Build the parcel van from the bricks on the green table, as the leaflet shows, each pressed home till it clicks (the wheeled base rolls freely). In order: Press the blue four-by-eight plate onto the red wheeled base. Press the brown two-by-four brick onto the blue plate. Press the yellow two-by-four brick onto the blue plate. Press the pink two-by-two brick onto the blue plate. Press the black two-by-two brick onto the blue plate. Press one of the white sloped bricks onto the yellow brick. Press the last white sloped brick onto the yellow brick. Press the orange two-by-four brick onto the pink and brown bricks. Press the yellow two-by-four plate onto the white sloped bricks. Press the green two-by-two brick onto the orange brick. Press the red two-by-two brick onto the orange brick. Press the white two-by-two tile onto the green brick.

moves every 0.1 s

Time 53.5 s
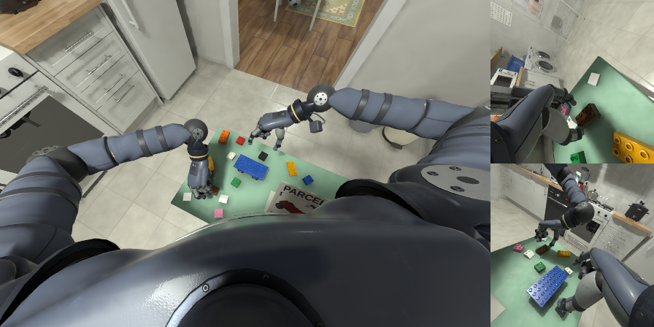C567 R514628322480594471403483515051t515501624i515592625m506544574r490540566l479539560e617572298 L464649292534593484543500590046t515484624i524423625m506423625r490460566l479461559e395585287 E487567

R499548491500490502500
R499540493500493501500
R499530496500496501500
R500518498
R500507499501499500500
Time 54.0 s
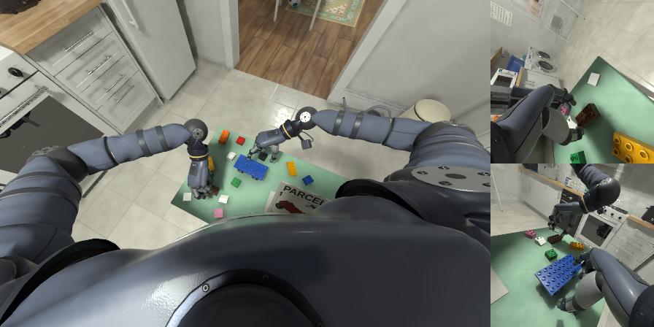C567 R514647318480593468402481504051t515501624i515592625m506544574r490540566l479539560e612582298 L464649292534593484543500591046t515484624i524423625m506423625r490460566l479461559e395585287 E487567

hold
hold
hold
hold
R501505500500501500500 L500510500
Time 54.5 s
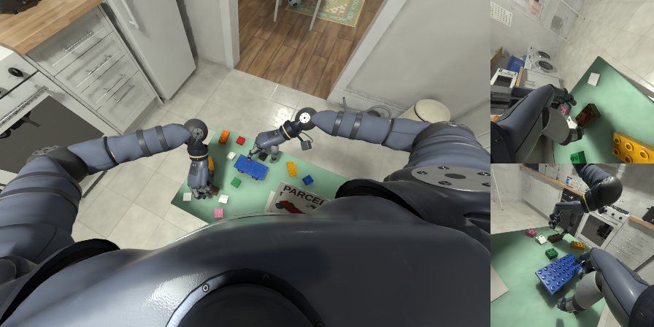C567 R514647319481593469402481503051t515501624i515592625m506544574r490540566l479539560e612582299 L464650292534593484543500591046t515484624i524423625m506423625r490460566l479461559e395585287 E487567

R501510500 L500519500500499499500
R501511500 L500519500
R500508500500500501500e498501501 L500515500500500500500
R500506500 L500508500
R500505500
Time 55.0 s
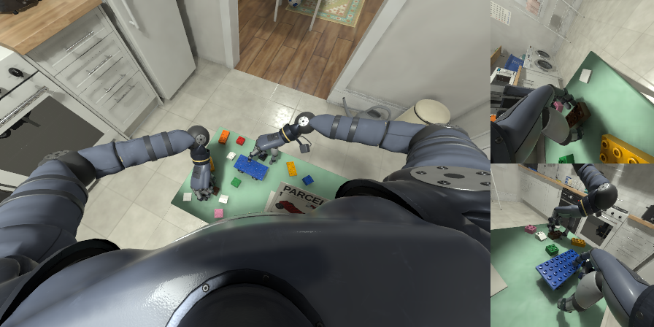C567 R514652319480593469402480504052t515501624i515593625m506544574r490540566l479539560e611583298 L464658292534593484542500591046t515484624i524423625m506423625r490460566l479461559e397588286 E487567

R500505499 L500500500
R500505500
hold
Ri500496501
Ri500495501
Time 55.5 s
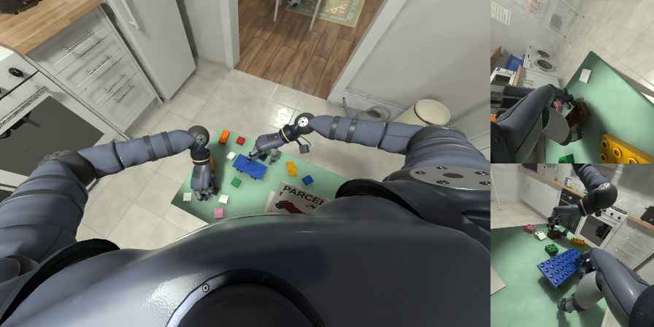C567 R514653319478593470402479504053t515501624i515596625m506544574r490540566l479539560e610584298 L464658292534593484542500591046t515484624i524423625m506423625r490460566l479461559e396588286 E487567

Ri500494501 Lt500496500i500504500m500504500
Lt500488500i500511500m500511500
Ri500493501 Lt500488500i500511500m500511500
Ri500493501 Lt500489500i500511500m500511500
Ri500492501 Lt500494499i499502500m500502499r500500499
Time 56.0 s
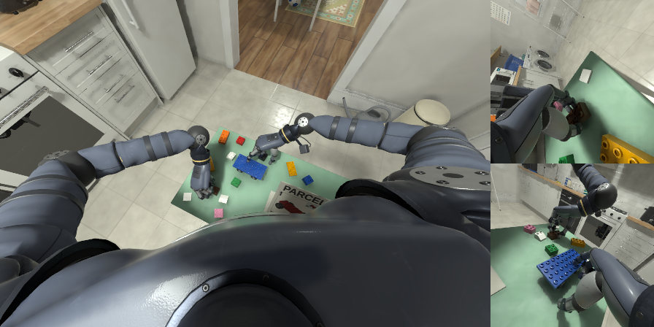C567 R514653319478593470402478504052t515501624i515594625m506544574r490540566l479539560e610584298 L464658292534593484542500591028t515476625i524433626m507433626r490460566l479461559e396588286 E487567

Lt502476492i498509497m499509495r500500497l500499498
Lt505461482i497516493m499516491l501500497
Ri500493501 Lt505459480i498520492m499520491r500500497l501499497
Lt505459480i498524492m499523490r500500497l501499497
Ri499493501 Lr500500497
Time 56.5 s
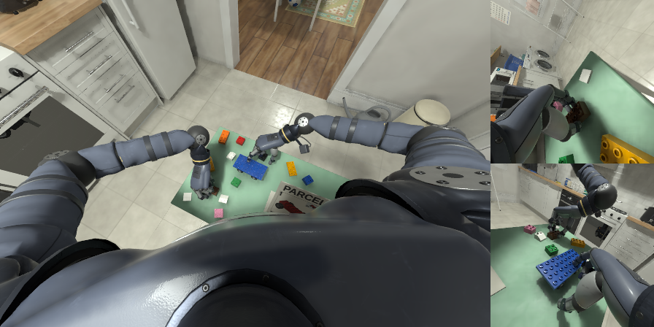C567 R514653319478593470402478504052t515501624i515593625m506544574r490540566l479539560e610584298 L464658292534593484542500591025t516472624i524432625m507432625r490460562l479460555e396588286 E487567

Ri499493501 Lr500500497l500500498
Lr500500497l500500498
hold
L500499501t505458479r500499497l500499498
L500491501
Ri500493500 L502482501500498500500
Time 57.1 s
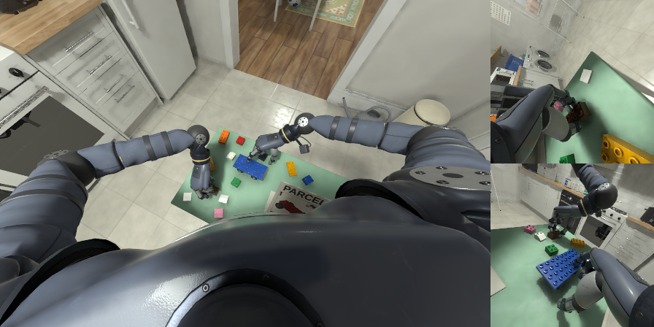C567 R514653319478593469403478504052t515501624i515593626m506544574r490540566l479539560e610584298 L464656293534593484542500591025t515473624i525433625m507432625r490459557l479459552e396588286 E487567

L508477502502493502500r499499499l500499499e496490504
L514478503504488503500e498491505
Ri499493501 L519483504505485504500
L521488505505482503500r500498499
Ri499493501 L522491505505481502500
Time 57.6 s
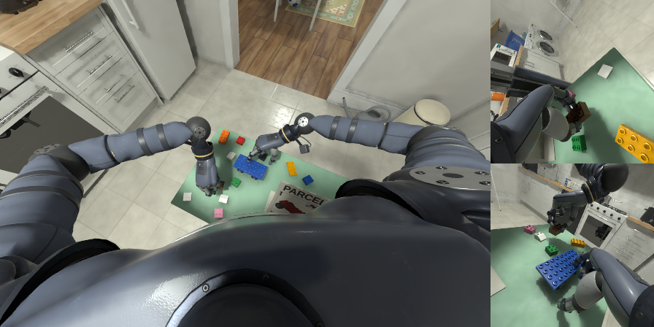C567 R514652319478593469403478504051t515501624i515592625m506544574r490540566l479539560e610584298 L472646295531595499521495598025t515472624i525433625m507432625r490458556l478458551e396585288 E487567

L522493505504482501500
L522494506503482501500
L522494506503481500500
L522495505503481499500
L522495505503481499500
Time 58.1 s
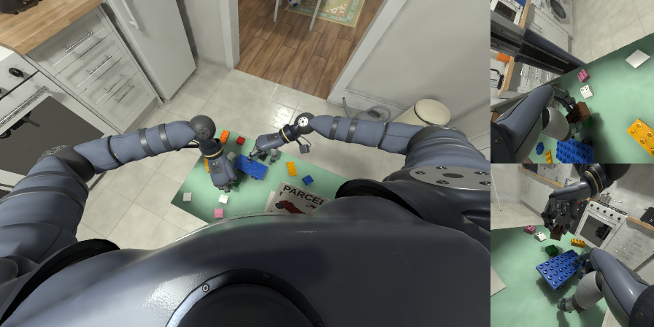C567 R514652319478593469403478504051t515501624i515592626m506544574r490540566l479539560e610584298 L483643298527595515486488598025t515472624i525433625m507432625r490457556l478458551e398587288 E487567

Ri500494500 L522494506502481498500
L522494506501481498500
L522495506501482497500e505504501
Ri499494501 L522495506501482497500
Ri499494501 L522495506501481496500
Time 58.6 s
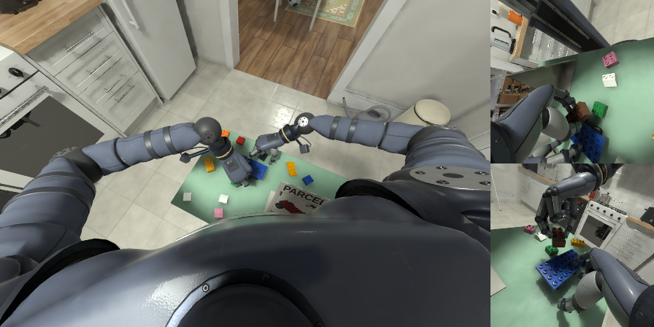C567 R514652319478593469403478504051t515501624i515592625m506544574r490540566l479539560e610584298 L495640301523594526452487587025t515472624i525433625m507432625r490457556l478458551e401589289 E487567

L522495506500481496500
L522495506500481496500
L522496506499482496500
L522497506498482495500
L522499507498482495500
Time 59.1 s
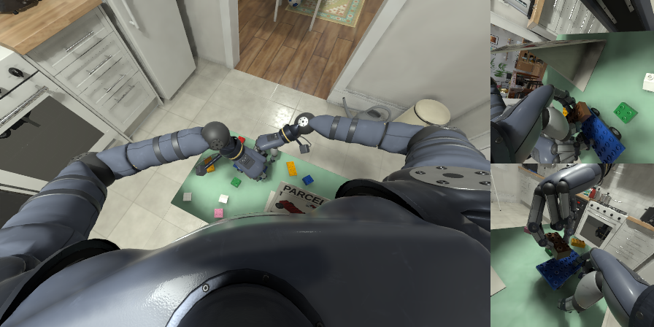C567 R514652319478593469402478504052t515501624i515592625m506544574r490540566l479539560e610584298 L507637305519593532424493565025t515472624i525433625m507432625r490457556l478458551e406595288 E487567

L520505506498483495500
L517511505498486496500
L510516504498491498500
L504516502
L500511500
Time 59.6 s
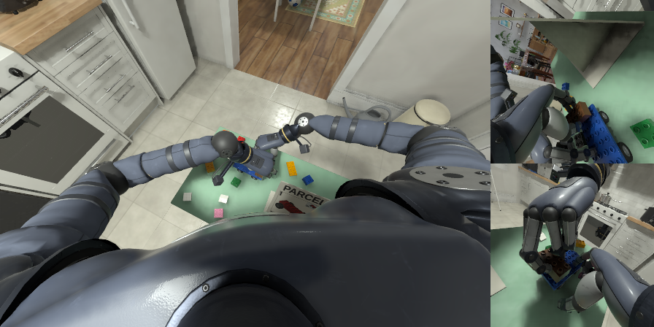C567 R514652319478593469402478504051t515501624i515592625m506544574r490540566l479539560e610584298 L515643307517593532412500548025t515472624i525433625m507432625r490457556l478458551e411601284 E487567

L500504500
hold
hold
L499502501500499499500
L497504502499499498500
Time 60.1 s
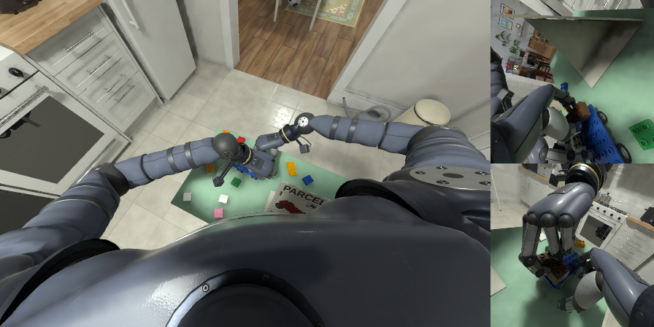C567 R514652319478593469402478504052t515501624i515592625m506544574r490540566l479539560e610584298 L515644307518593533412500547025t515472624i525433625m507432625r490457556l478458551e410602284 E487567

L497505502
L499505501
L501505500
L501504500t506458479i496523491
L499502501
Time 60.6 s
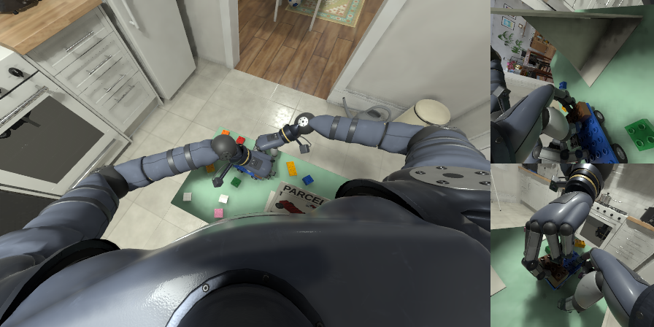C567 R514652319478593469402478504051t515501624i515592625m506544574r490540566l479539560e610584298 L514647307519593532412502547025t515472624i525433625m507432625r490457556l478458551e410603282 E487567

hold
hold
L499500500
L500500499
L501501499
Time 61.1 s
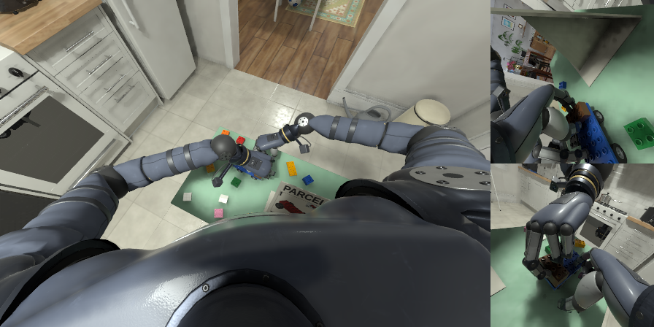C567 R514652319478593469402478504052t515501624i515593625m506544574r490540566l479539560e610584298 L514647307519593532412502547025t515472624i523433625m507432625r490457556l478458551e410603282 E487567

Ri500492500
L501500500
L501500501
L500500502
hold
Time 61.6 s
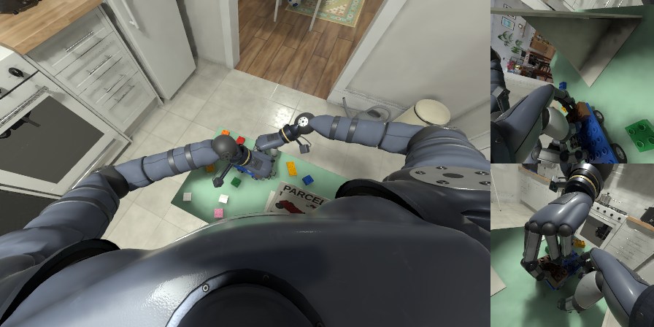C567 R514652319478593469402478504051t515501624i515591625m506544574r490540566l479539560e610584298 L514647307519593532412502547025t515472624i523433625m507432625r490457556l478458551e410603283 E487567

Ri499494501 L499501502
hold
L499502501
L500505500
L500508500500500501500
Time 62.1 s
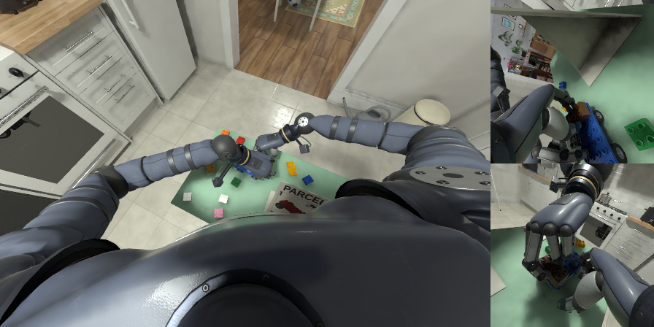C567 R514652319478593470402478504051t515501624i515592625m506544574r490540566l479539560e610584298 L514647307519593532412502547025t515472624i523433625m507433625r490457556l478458551e410603282 E487567

L500511500
L499513501500500502500
R502505500 L499514501
L499513501
Ri500495500
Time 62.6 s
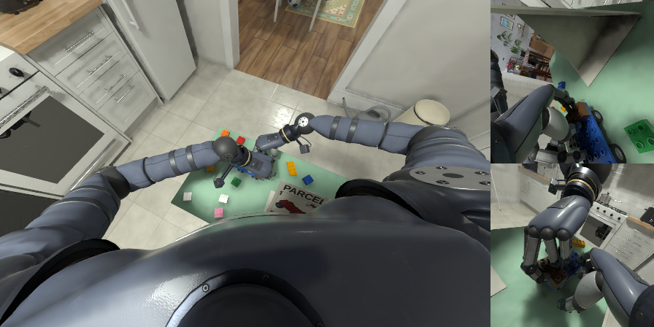C567 R514652319478593470402478504051t515501624i515591625m506544574r490540566l479539560e611584299 L515649307519593533412501547025t514473624i523433625m506433624r490457556l478458551e411603283 E487567

hold
L498510502
Ri500496501 L498507502499500501500
hold
hold
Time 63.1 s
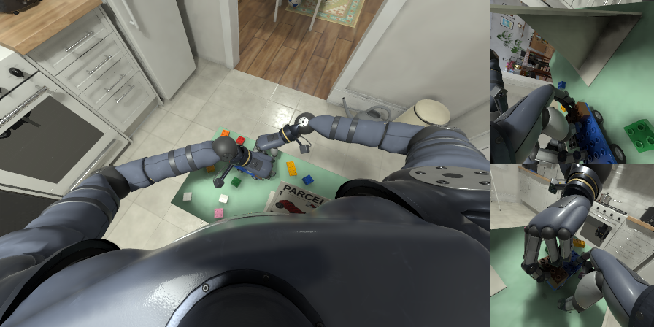C567 R514652319478593470402478504051t515501624i515592625m506544574r490540566l479539560e611584299 L515648307518593533412501547025t514473624i523433625m506433624r490457556l478458551e411603283 E487567

L499507501
hold
hold
L499503501499500500500
L499500501
L499500501
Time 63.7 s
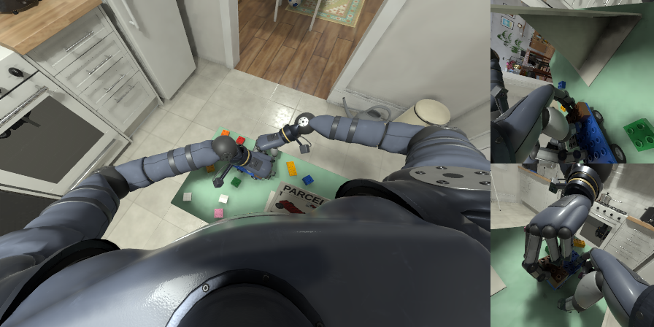C567 R514652319478593470402478504052t515501624i515593625m506544574r490540566l479539560e611584298 L514648307518593532412501547025t515473624i523433625m507433625r490457556l478458551e410603282 E487567

hold
hold
Ri500493500
Lt504463484i498519494m499519493
Lt501484495i499508498m499508497
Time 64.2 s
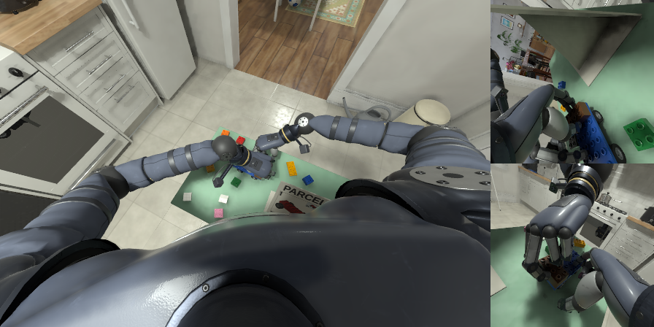C567 R514652319478593470402478504052t515501624i515593625m506544574r490540566l479539560e610584298 L514648307518593532412501547025t515473624i523433625m507432625r490457556l478458551e410603282 E487567

Lt500501500i500499500m500500499
Ri500492501 Lt500502500i500498500m500499500
Lt500503500i500497500m500497500
Lt500503500i500497500m500497500
Lt500509500i500492500m500492500r500502504l501502502
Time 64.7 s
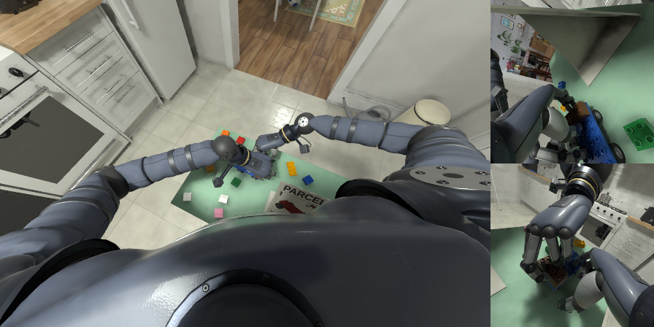C567 R514652319478593470402478504051t515501624i515592625m506544574r490540566l479539560e610584298 L514648307518593532412501547034t514477624i523428625m506428625r490457556l478458551e410603282 E487567

Lt501507500r500501503l501503503
Lt501504500i500497500m500496500r500502507l500502505
Ri499493501 Li500501500m500501500r500500504
Lr500500504l500500503
Ri499494501 L500493500r500500502
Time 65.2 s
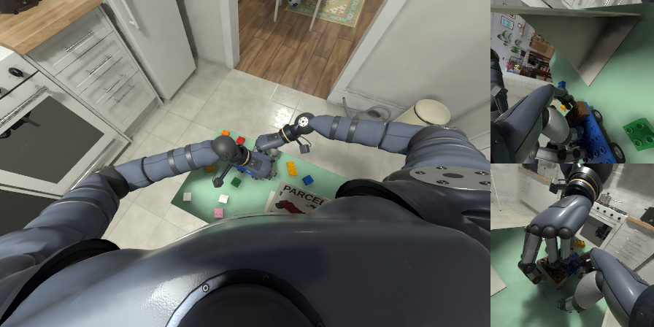C567 R514652319478593469402478504051t515501624i515592626m506544574r490540566l479539560e610584298 L514648307518593532412501547043t515483624i523424625m507424625r490459563l478461557e410603282 E487567

L500484500t500503500i500497500m500497500r500500502l501500502
R502500500 L494475502500503500500t500511500i500489500m500488500r500500502
R502493499 L485470504499506500500t500517500i500483500m500483500l501500502
R501483500 L471478507499511501500r500501501
R501476499i500501500 L459492509499516501500r500501501l500500501
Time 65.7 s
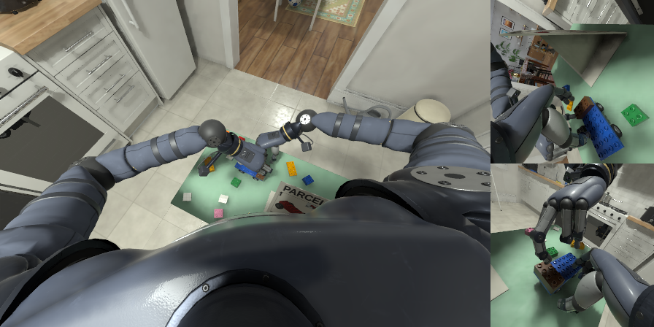C567 R514647318479593469402480504048t515501624i514586626m506544574r490540566l479539560e612582298 L505636309521593529418501558076t515498624i523408626m507408625r490459566l479461559e404596285 E487567

R509478495i501505499 L453502509499518501500
R517485491500499499500i501506499 L452506510499519501500
R516496491 L452508510499520501500
R509506495 L453508510500520500500
R503507498 L452509511500519500500
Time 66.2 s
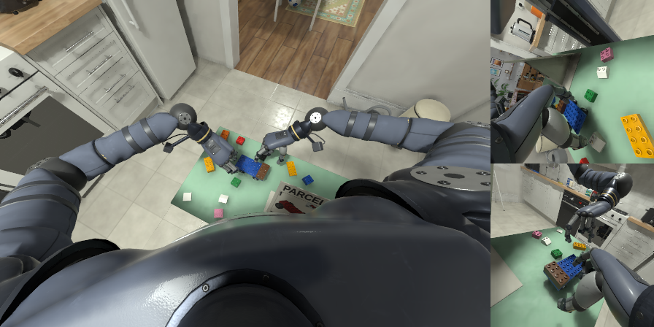C567 R520644315481593469402481503051t515501624i515592625m506544574r490540566l479539560e617577295 L480639314530593520444501583078t515500624i523407625m507407625r490460566l479461560e392588282 E487567

L451510511500519500500
R500501500 L455514509501518499500
L461518507501516499500
L473520505500510500500
L486519503500505501500
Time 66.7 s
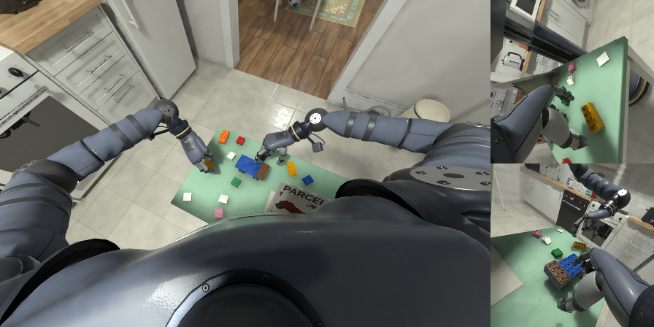C567 R520644315481593469402481503051t515501624i515592625m506544574r490540566l479539560e617577295 L461647318536593512467501595078t515500624i523407625m507407625r490460566l479461560e389587280 E487567

L495513501
hold
hold
hold
R504507498500501500500 L501510500
R507513496500502501500 L501519501501500500500e505504501
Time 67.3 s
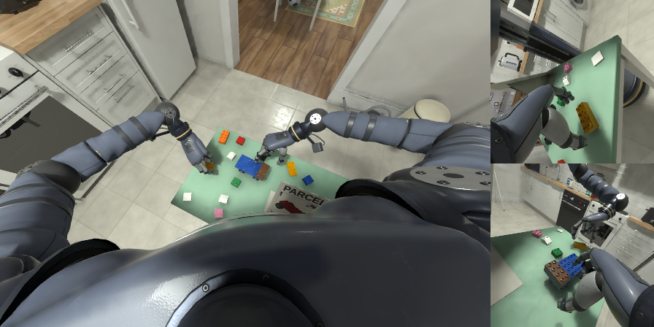C567 R521645315481593469402481504051t515501624i515592625m506544574r490540566l479539560e617577294 L460651318535593512468500595078t515500624i523407625m507407625r490460566l479461560e390588280 E487567

R506514497 L501519500
R502511499 L501514500
R500509500 L500509499
R500508500
R500506499 L499500500
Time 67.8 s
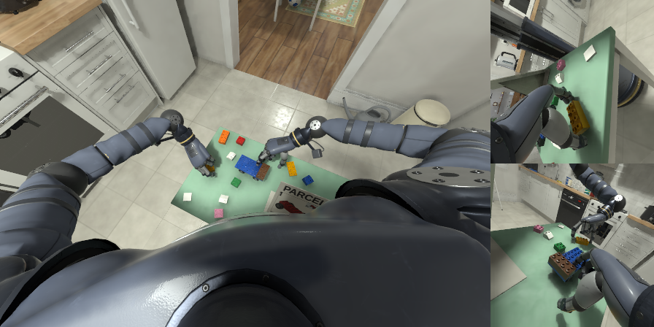C567 R523652314479593469402480505051t515501624i515592625m506544574r490540566l479539560e617580293 L460658318535593512468499595078t515500624i523407625m507407625r490460566l479461560e392590280 E487567

R500505499
R500504500
R500504500
R500504500
Ri500497501
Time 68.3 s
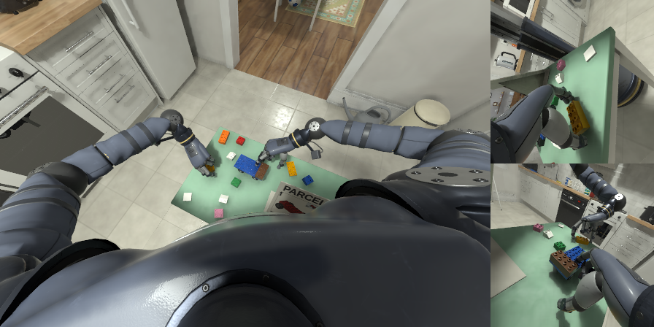C567 R522653314478593470402479505053t515501624i515596625m506544574r490540566l479539560e616581293 L460658318535593512468499595078t515500624i523407625m507407625r490460566l479461560e392590280 E487567

Ri500495501
Lt500494500i500504500m500504500
Ri500494501 Lt500486500i500512500m500512500
Ri500493501 Lt500486500m500512500
Ri499493501 Lt500489500i500511500m500511500
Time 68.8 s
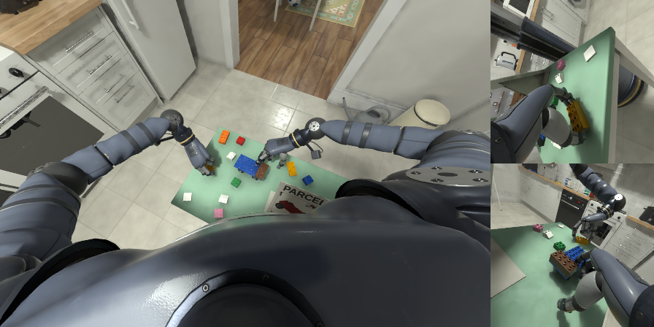C567 R522653315478593470402478505053t515501624i515595625m506544574r490540566l479539560e616581293 L460658318535593512468499595060t515491624i523416625m507416625r490460566l479461560e392590280 E487567

Ri499493501 Lt500488500i500503500m500504500r500500499l500500499
Ri499493501 Lt502469495i499511499m499511497r500500497l500500498
Lt504453487i498520497m499519495l501500497
Ri500492500 Lt504454486i498522497m499522494r500500497
Lt504453485i499526496m499525493r500500497l501499497
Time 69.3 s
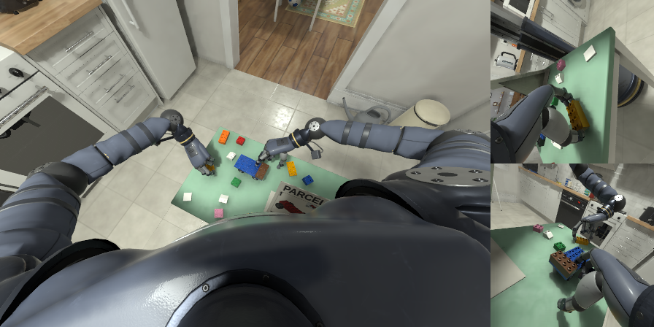C567 R522653314478593470403478505052t515501624i515593625m506544574r490540566l479539560e616581293 L460658318535593512468499595057t515488624i523416625m506416625r490460563l479461557e392590280 E487567

Lr500500497
Lr500500497l500499498
Ri499494501 Lt504455485r500500497l500500498
Lt503457487i498524496m500523494l500500498
L500499500t503461489i498521497m500521495r500499497l500499498
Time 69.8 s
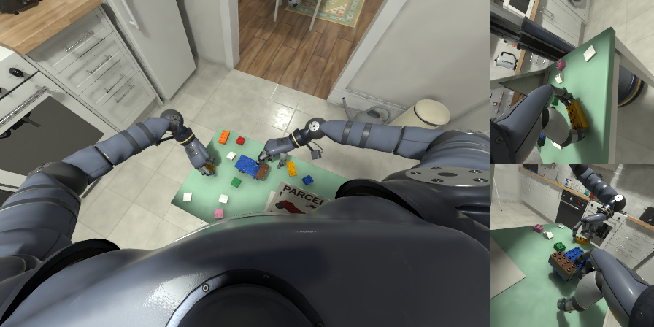C567 R522653314478593470403478505051t515501624i515592625m506544574r490540566l479539560e616581293 L460658318535593513468499595057t515488625i524416625m506416625r490460559l479460553e391590280 E487567

Ri499494501 L500492501t502463490m500520495
L502483501500501500500t502465491i499520497l500499499
L507477501500505500500t502465492i499519498m499519496r499499499l500499499
L514475501499510501500m499518496
L520478501499514502500
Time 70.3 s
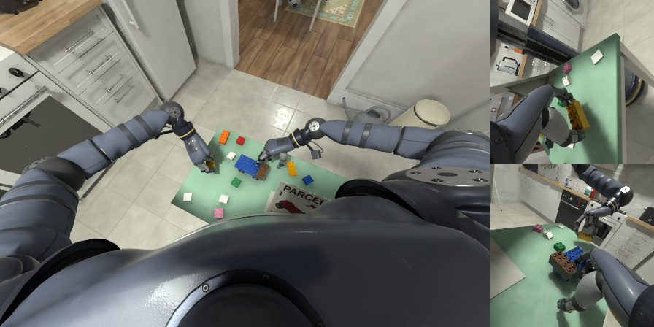C567 R522653315478593470403478505052t515501624i515593626m506544574r490540566l479539560e617581293 L463648319536593510476499597057t515489624i524416625m506416625r490458556l478458551e392587283 E487567

L524484501499516502500t503466492i499518498r500499499
Ri499493500 L525489502500517501500t503464491i499519498m500519496
L525490502500517501500t503461489i498521497m500520495
L525491502499517501500t503457488i498523497m499522495r500499500e529493523
L526491502499518501500t504456487i498523496
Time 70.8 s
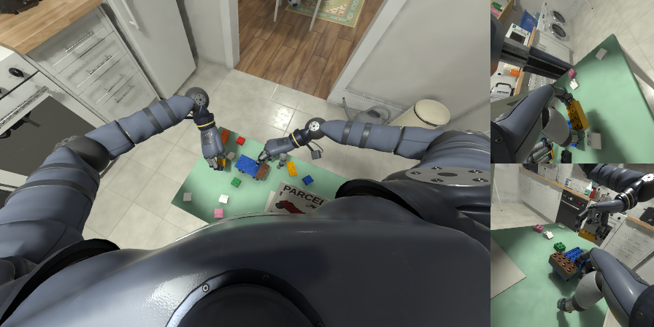C567 R522653314478593470403478505051t515501624i515592625m506544574r490540566l479539560e616581293 L476642319535594498507500600057t515488624i523416625m507416625r490457556l478458551e407585295 E487567

L525491502500518500500t504457487
L525491502500517499500t504457488
L525493501499517499500t503458488i499522497
L525496501499517499500t503459489i499521497m500521495e532489515
Ri499494501 L522504501500514499500t503461489i499520497m500520495e529488513
